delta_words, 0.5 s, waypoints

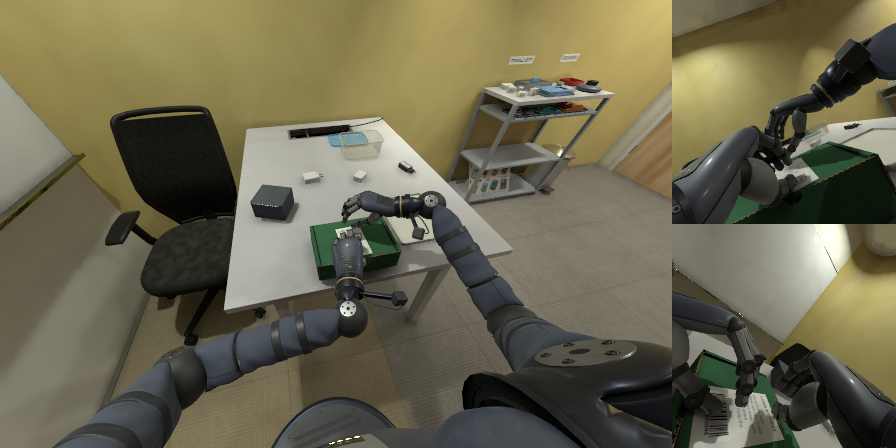R 42 461 471, -60 79 13, -77 -62 17, 17, tips 15 31 125, 21 62 126, 4 63 125, -12 63 122, -28 65 109. L 60 484 398, 18 63 76, 15 74 -65, 13, tips 16 -35 123, 21 -62 125, 4 -63 125, -12 -63 122, -27 -65 109. Camera 1304, 0 71 71, 100 0 0

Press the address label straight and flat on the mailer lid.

R left 7 down 16 close 1t500501500i500500500m500500500r500500500l500500500 L down 3 tipaway 0 open 13t497513503i500500500m500500500r500501500l500500500
